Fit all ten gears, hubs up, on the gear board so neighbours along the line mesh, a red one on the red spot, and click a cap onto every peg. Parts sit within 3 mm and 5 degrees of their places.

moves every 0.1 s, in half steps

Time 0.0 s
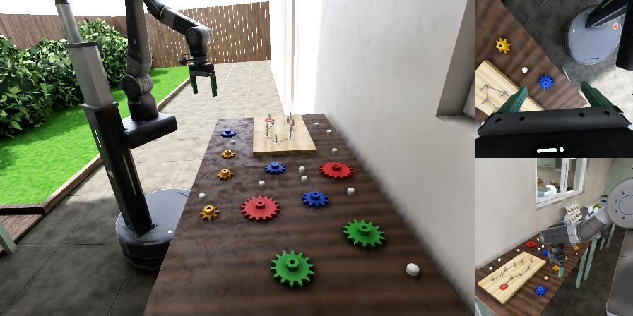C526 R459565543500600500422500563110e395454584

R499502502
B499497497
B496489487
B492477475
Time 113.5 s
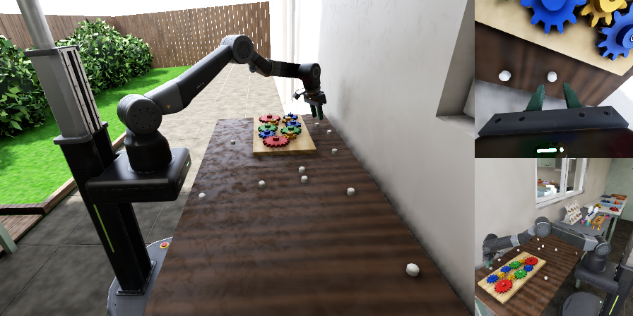C526 R590608559524597510462500593038e497520517

R493552491
R493548491
R497524495
R498510498
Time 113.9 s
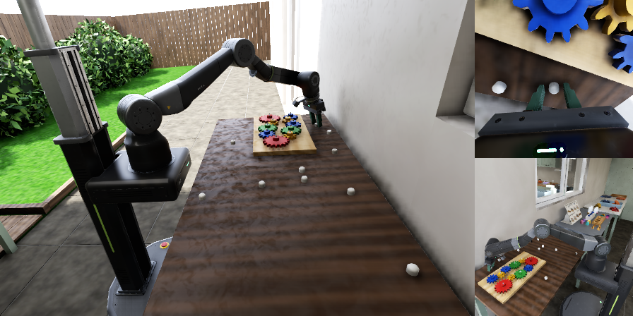C526 R589617558524597510462500593038e498523518

hold
hold
R496500499500500500462
hold
hold
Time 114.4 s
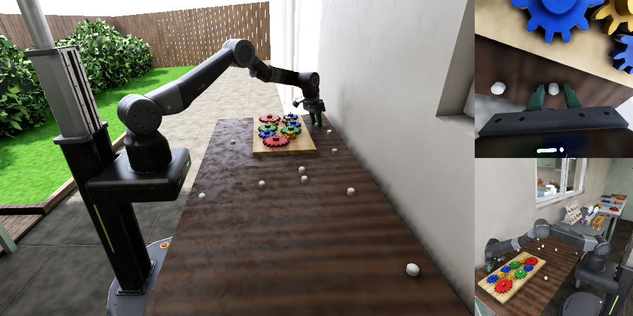C526 R589617558524597510462500593038e498523518

hold
hold
hold
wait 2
R498476498
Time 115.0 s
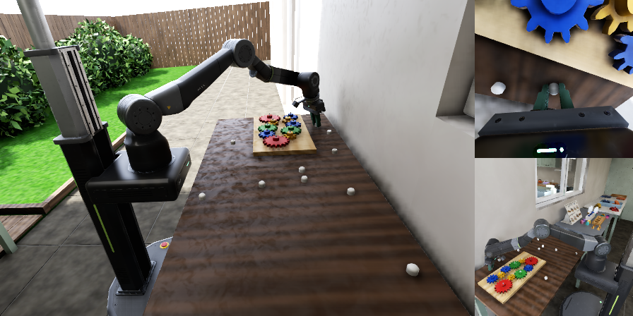C526 R589617558523597510462500593020e498523518

R494450501500498500500
R476424511500494500500
R454418524500492500500
R432432541500492500500
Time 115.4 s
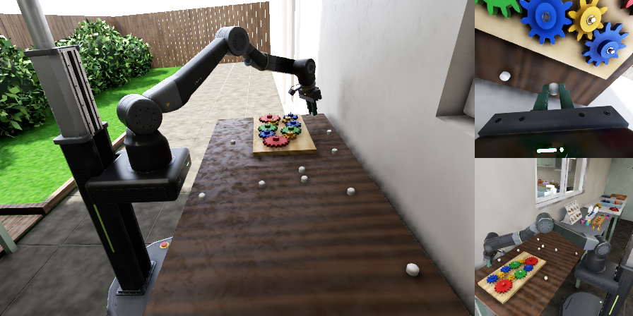C526 R583601562523597511458500591020e493513517

R414460551500492500500
R406484556500492500500
R406498554500492502500
R428510541500494502500
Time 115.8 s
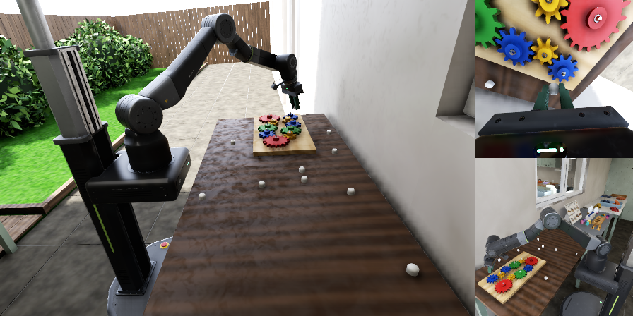C526 R564598574522597512453500588020e482502522

R454516526500496500500
R478512511
R492504503502498500500
hold
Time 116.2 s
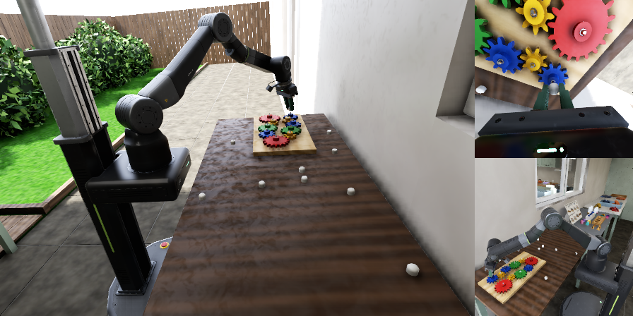C526 R560600577522597513451499587020e479501524

hold
R498508498
R498516498
R498522498
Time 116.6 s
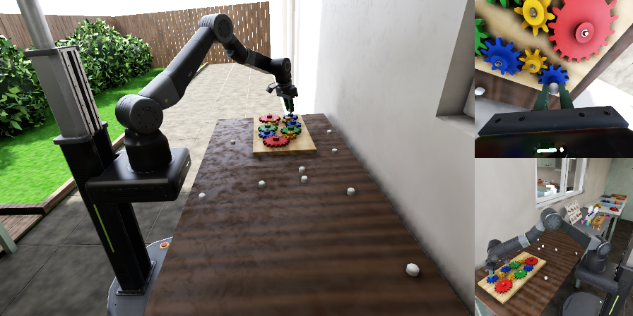C526 R560603577522597513451499587020e480501524

R498520498
R498520498
R498520500
hold
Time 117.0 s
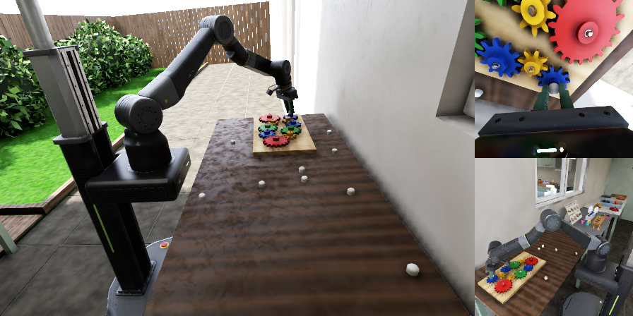C526 R560604577523596513451499587020e480503525

hold
R496508497
R496498497
R496496497
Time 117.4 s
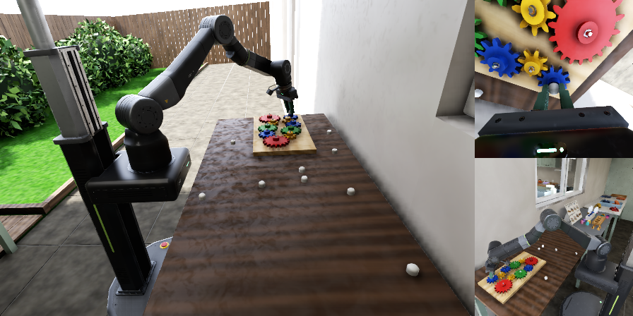C526 R560604577522597513451499587020e480503525

hold
hold
R496496497500500500518
hold
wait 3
